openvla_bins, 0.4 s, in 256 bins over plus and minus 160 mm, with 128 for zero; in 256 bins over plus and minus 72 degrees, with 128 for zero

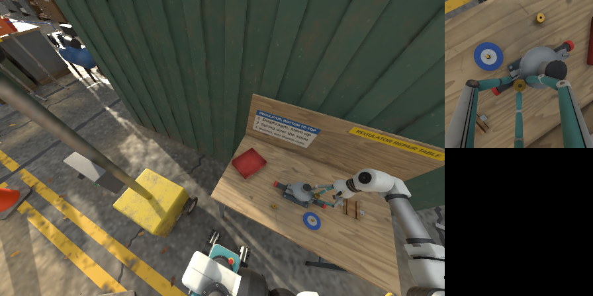R 528 265 821, -18 49 85, -5 -87 49, 38, tips 0 -25 200, 23 13 199, -22 13 200. Base. Camera 944, -1 -58 -82

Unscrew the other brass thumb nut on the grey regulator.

127 127 128 129 126 123 34 128 134 128 123 125 129 134 124 128 128 128 128
